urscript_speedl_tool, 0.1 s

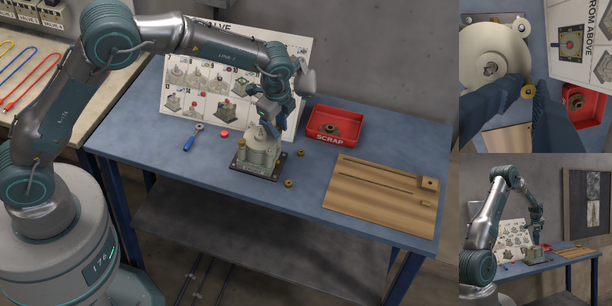R 129 943 940, 13 98 16, 65 -20 73, 18. Base. Camera 1055, -1 75 67, 100 1 0

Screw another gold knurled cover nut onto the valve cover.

speedl(in_tool([-0.021, -0.002, 0.001, 0.01, -0.38, 2.01]), a=5)
rq_move(255)
set_base([0.000, 0.000, 0.00])
